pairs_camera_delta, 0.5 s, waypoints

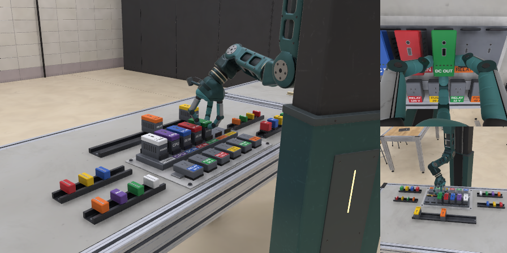R 52 -10 1210, -14 90 41, 93 -2 36, 31, tips 0 -25 151, 23 13 151, -17 10 150. Base. Camera 1245, 2 -95 -31

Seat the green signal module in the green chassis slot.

position x=-2 y=+13 z=+6 rotation rx=-0.6 ry=+0.2 rz=-0.7 grip=-16 thumb thumb_x=+0 thumb_y=+19 thumb_z=-10 index index_x=-26 index_y=-14 index_z=-16 middle middle_x=+23 middle_y=-13 middle_z=-16 | base forward=+0 left=+0 turn_left=+0.0
